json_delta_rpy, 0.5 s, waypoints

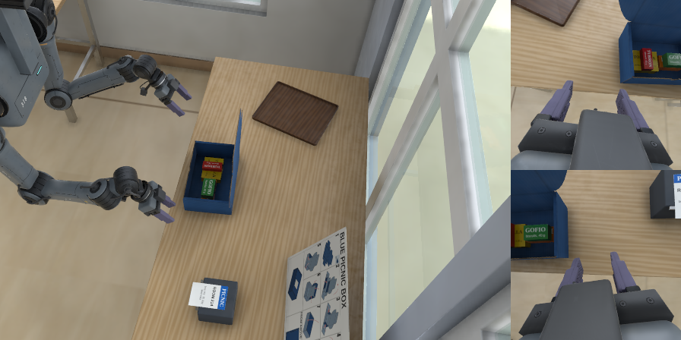R 533 -243 942, 53 3 -85, 12 -99 3, 50. L 500 228 943, 63 -10 -77, -15 -99 1, 76. Base. Camera 821 -1009 2324, -1 57 -82, 100 8 4

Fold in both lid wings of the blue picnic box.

{"right": {"position": {"x": 137.6, "y": 38.5, "z": 46.7}, "rotation": {"roll": 4.4, "pitch": -19.5, "yaw": 16.1}, "grip": 0.79}, "left": {"position": {"x": 171.7, "y": -43.5, "z": 46.1}, "rotation": {"roll": -1.9, "pitch": -12.6, "yaw": -15.5}}, "base": {"forward": -0.1, "left": 0.0, "turn_left": 0.0}}
